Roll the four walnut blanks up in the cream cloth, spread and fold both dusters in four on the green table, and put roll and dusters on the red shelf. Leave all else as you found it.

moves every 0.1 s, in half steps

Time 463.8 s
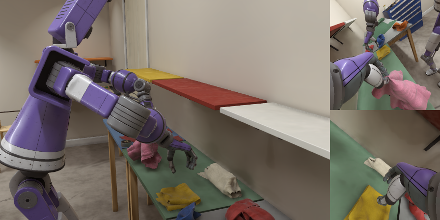C512 R512623544509599504589490544050t516514624i521579625m504580625r488580622e473551461 L474606620500600500467500594000t515459622i521445625m504445624r487449621e406543678

L485452493500502500500
L487450492500502498500
L489450494501502496500
L491450494e489476506
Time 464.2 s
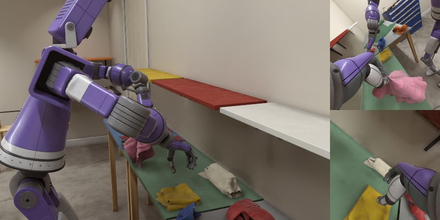C512 R512623544509599504589490544050t516514624i521579625m504580625r488580622e473551461 L472595619502600501468500595000t515459622i521445625m504445624r487449621e403539679

L493450495501500496500e491474504
L495450495503500496500
L493450495503500496500
L495460495501500496500
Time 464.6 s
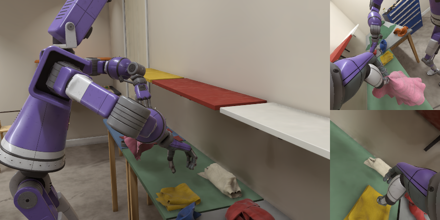C512 R512623544509599504589490544050t516514624i521579625m504580625r488580622e473551461 L470586618505600502468499595000t515459622i521445625m504445624r487449621e401535680

L496472497
L498484500500500498500
hold
hold
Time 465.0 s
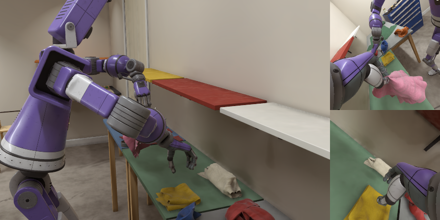C512 R512623544509599504589490544050t516514624i521579625m504580625r488580622e473551461 L470582618507600502468500595000t515459622i521445625m504445624r487449621e400534680

hold
hold
hold
hold
